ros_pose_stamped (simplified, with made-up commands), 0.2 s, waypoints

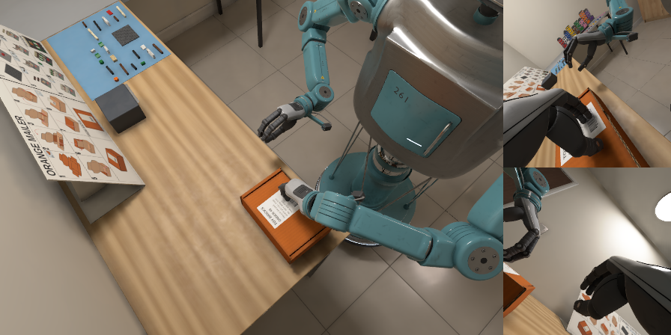R 418 -235 117, 91 -2 -42, 42 -4 91, 21, tips 15 29 125, 21 65 125, 5 64 125. L 475 -39 81, 1 0 -100, 0 100 0, 41, tips 15 -19 124, 21 -75 125, 4 -75 125. Base. Camera 722 139 892, -24 -38 -89, -77 63 -6
right_pose: {position: {x: 0.4178, y: -0.2349, z: 0.1169}, orientation: {x: 0.611, y: 0.580, z: 0.381, w: 0.381}}
right_gripper: {position: 0.0207}
right_thumb: {thumb_x: 0.0152, thumb_y: 0.0288, thumb_z: 0.1247}
right_index: {index_x: 0.0212, index_y: 0.0645, index_z: 0.1251}
right_middle: {middle_x: 0.0047, middle_y: 0.0643, middle_z: 0.1251}
left_pose: {position: {x: 0.4753, y: -0.0388, z: 0.0811}, orientation: {x: 0.002, y: 1.000, z: -0.001, w: 0.004}}
left_gripper: {position: 0.0406}
left_thumb: {thumb_x: 0.0152, thumb_y: -0.0190, thumb_z: 0.1244}
left_index: {index_x: 0.0209, index_y: -0.0747, index_z: 0.1253}
left_middle: {middle_x: 0.0040, middle_y: -0.0745, middle_z: 0.1247}
base: {forward: 0.0000, left: 0.0000, turn_left: 0.000}

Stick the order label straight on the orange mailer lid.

right_pose: {position: {x: 0.4183, y: -0.2357, z: 0.1152}, orientation: {x: 0.611, y: 0.580, z: 0.381, w: 0.381}}
right_gripper: {position: 0.0208}
right_thumb: {thumb_x: 0.0151, thumb_y: 0.0282, thumb_z: 0.1243}
right_index: {index_x: 0.0212, index_y: 0.0646, index_z: 0.1251}
right_middle: {middle_x: 0.0047, middle_y: 0.0644, middle_z: 0.1251}
left_pose: {position: {x: 0.4757, y: -0.0376, z: 0.0768}, orientation: {x: 0.002, y: 1.000, z: 0.004, w: 0.003}}
left_gripper: {position: 0.0428}
left_thumb: {thumb_x: 0.0152, thumb_y: -0.0179, thumb_z: 0.1244}
left_index: {index_x: 0.0219, index_y: -0.0757, index_z: 0.1253}
left_middle: {middle_x: 0.0040, middle_y: -0.0760, middle_z: 0.1258}
base: {forward: 0.0000, left: -0.0001, turn_left: 0.000}
